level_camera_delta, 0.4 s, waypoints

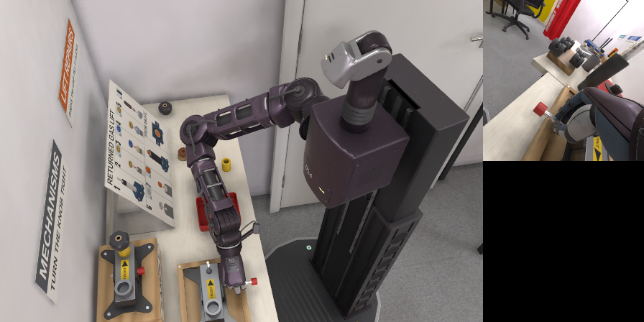R -13 1134 476, 3 100 2, 15 1 -99, 5, tips 12 29 104, 19 46 105, 5 47 105, -9 34 48, -18 34 44. Base. Camera 1190, 0 78 62, 100 1 0

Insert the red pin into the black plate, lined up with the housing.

R501502490500500500495t502521491i498489496m499491496r500500500l500501499 B500500500
